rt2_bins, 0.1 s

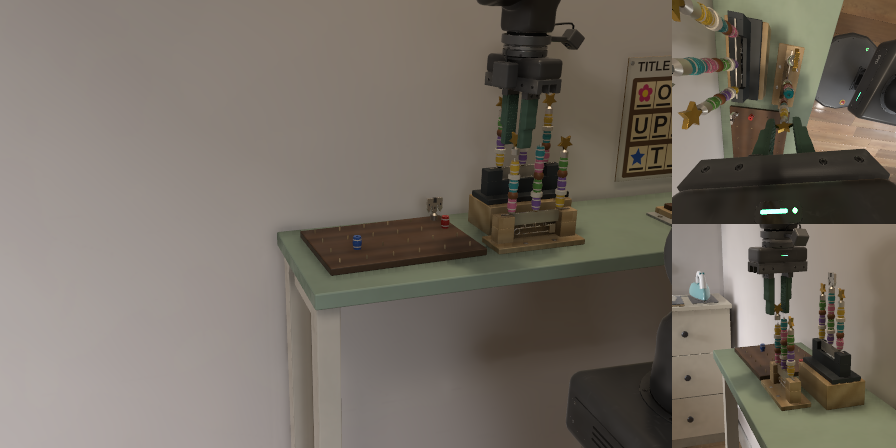R 450 83 1014, -1 4 -100, -95 -31 0, 24. Camera -578 574 1262, 93 -19 -33, -21 -98 -1

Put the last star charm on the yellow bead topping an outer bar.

0 128 128 126 128 128 128 218
